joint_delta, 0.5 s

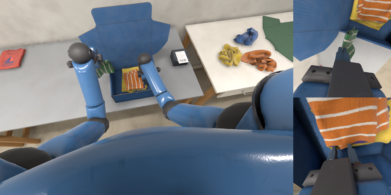R joints -15 20 85 0 -105 -75, 539 -90 850, 0 0 -100, 100 0 0, 35. L joints -8 20 124 -5 -110 -85, 576 160 1074, 55 0 -84, -84 1 -55, 3. Torso joints 692. Base. Camera 88 -12 1594, 39 -8 -92, -20 -98 0

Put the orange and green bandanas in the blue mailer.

R503501490502506498497 L500500500500501500501 B500500500
